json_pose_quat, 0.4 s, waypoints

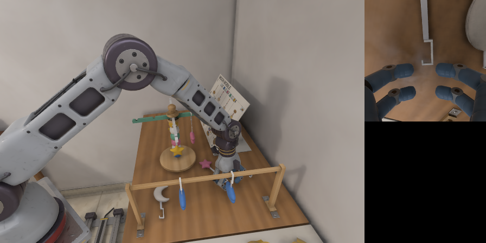R 833 -338 770, -4 -13 -99, 95 -31 0, 28, tips 19 -22 131, 18 22 130, -18 22 130, -18 -22 131. Base. Camera 364 -535 1382, 63 56 -53, 63 -78 -8
{"arm": {"position": [0.833, -0.338, 0.770], "rotation": [0.042, 0.806, 0.588, -0.055], "gripper": 0.028, "thumb": [0.019, -0.022, 0.131], "index": [0.018, 0.022, 0.130], "middle": [-0.018, 0.022, 0.130], "ring": [-0.018, -0.022, 0.131]}, "base": [0.000, 0.000, 0.000]}

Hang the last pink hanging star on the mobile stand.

{"arm": {"position": [0.837, -0.337, 0.758], "rotation": [0.042, 0.798, 0.598, -0.055], "gripper": 0.027, "thumb": [0.019, -0.020, 0.131], "ring": [-0.018, -0.021, 0.130]}}
